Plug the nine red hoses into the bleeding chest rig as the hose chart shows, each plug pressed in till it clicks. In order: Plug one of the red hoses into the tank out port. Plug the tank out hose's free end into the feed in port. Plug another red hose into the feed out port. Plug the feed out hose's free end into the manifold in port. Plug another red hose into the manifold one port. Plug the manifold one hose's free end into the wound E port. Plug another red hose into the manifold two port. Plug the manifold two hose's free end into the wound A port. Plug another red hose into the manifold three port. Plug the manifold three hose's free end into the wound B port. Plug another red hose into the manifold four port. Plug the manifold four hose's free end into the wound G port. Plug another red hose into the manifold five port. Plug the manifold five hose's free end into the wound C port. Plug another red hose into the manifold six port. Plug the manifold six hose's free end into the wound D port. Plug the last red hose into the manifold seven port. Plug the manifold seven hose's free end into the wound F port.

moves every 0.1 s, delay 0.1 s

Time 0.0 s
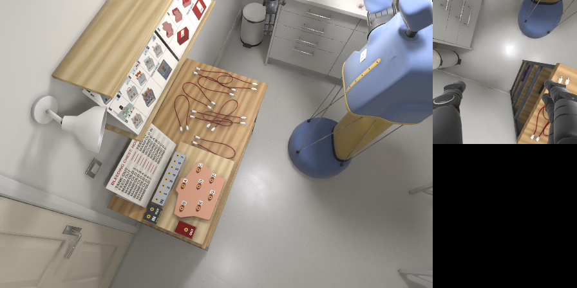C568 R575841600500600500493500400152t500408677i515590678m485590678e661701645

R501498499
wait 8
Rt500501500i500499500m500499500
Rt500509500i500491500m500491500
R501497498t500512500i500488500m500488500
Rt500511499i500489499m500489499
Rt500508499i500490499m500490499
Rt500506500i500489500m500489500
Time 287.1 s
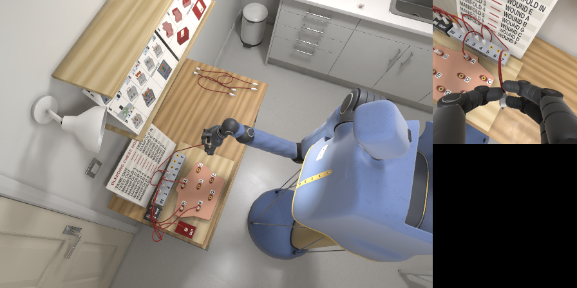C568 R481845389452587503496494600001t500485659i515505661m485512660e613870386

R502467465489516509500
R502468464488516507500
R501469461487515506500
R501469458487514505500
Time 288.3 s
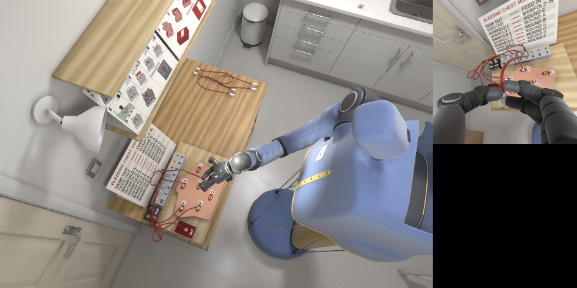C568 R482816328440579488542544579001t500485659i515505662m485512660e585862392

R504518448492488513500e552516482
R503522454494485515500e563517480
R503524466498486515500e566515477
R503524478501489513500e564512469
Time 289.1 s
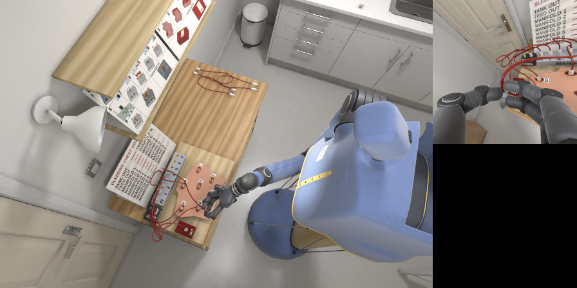C568 R483835301426555461495553585001t500485659i515505662m485512660e625871375

R504537519515487519500e532496559
R504536523515490520500e533494557
R504535525515492522500
R506533530513495522500
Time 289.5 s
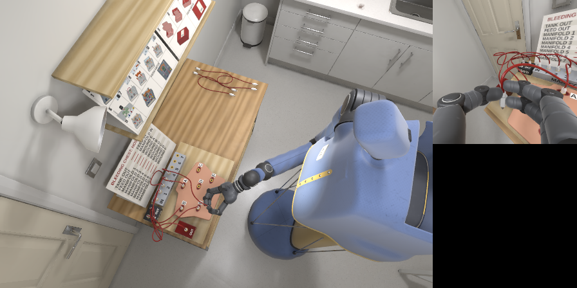C568 R484849309420544458471532590001t500485659i515505662m485512660e640870395

R508533538511497521500
R507538539507499517500
R504545533503500512500
R500545520501500507500e513493516
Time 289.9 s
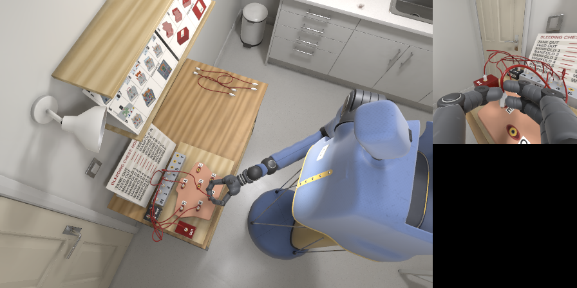C568 R486866325412525459460506591001t500485659i515505662m485512660e656865413

R498540507e503498506
R497528500e500500498
R498517498e500500497
R500507498e500500499
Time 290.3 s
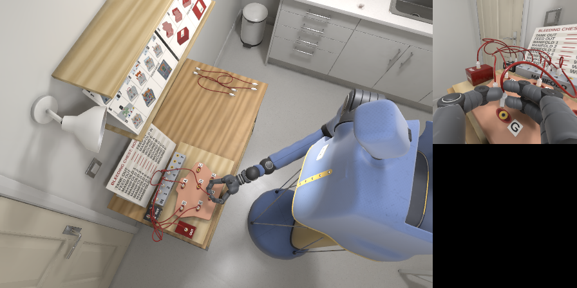C568 R485881329411521459459504591001t500485659i515505662m485512659e659864416

Re500500501
hold
hold
hold
R501500499
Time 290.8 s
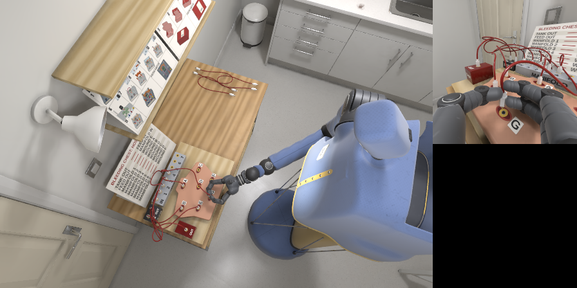C568 R485883329411521460460504591001t500485659i515505662m485512659e659864415

R502500500
R503499501
R503499502
R503500502
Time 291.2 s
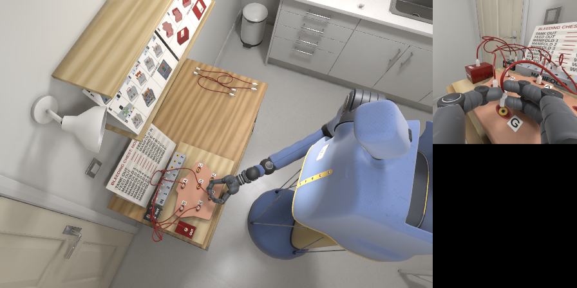C568 R486883329411522460459504591001t500485659i515505662m485512659e659864416

R503500501
R502500500
R500502499
R498503498
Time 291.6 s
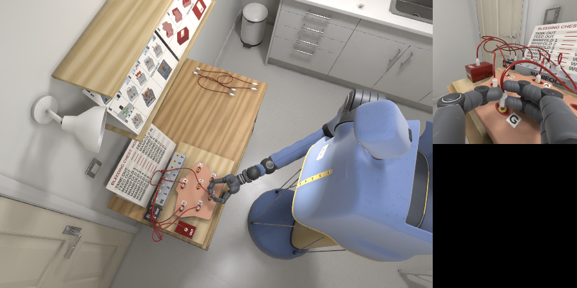C568 R487883330411522459459504591001t500485659i515505662m485512659e660863417

R497504498
R497504498
R498503497
R498503497
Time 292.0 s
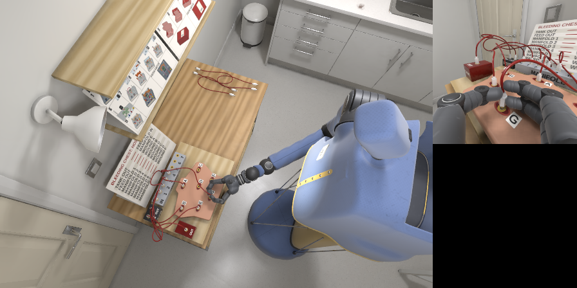C568 R485886330411521459459504591001t500485659i515505662m485512659e659864416

R498503497
R498504498
R501498499
R501497499
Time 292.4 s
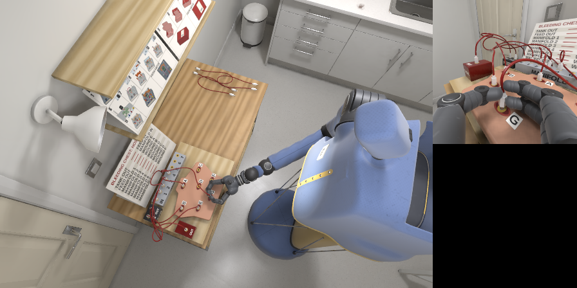C568 R485887329411522459459504591001t500485659i515505662m485512659e658864415

hold
hold
hold
hold
R501500498500500502500
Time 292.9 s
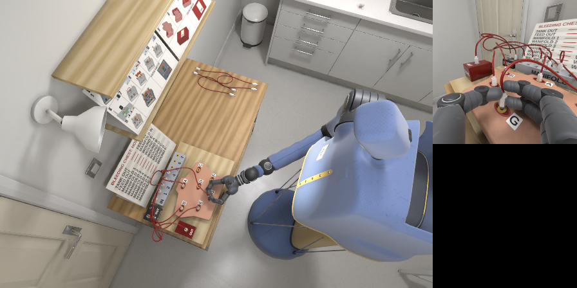C568 R485886329411522459459504591001t500485659i515505662m485512659e659864415

R502503498499500504500
R502506498498500504500
R501507497499500503500
R501507497499500502500
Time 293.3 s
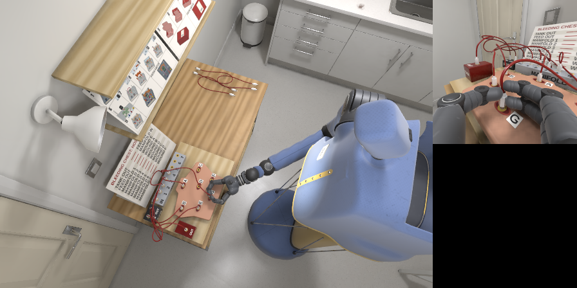C568 R485887329410517459459504591001t500485659i515505662m485512659e660864415

R501507498499500502500
R501507498
R501508498500500501500
R500509498500500502500
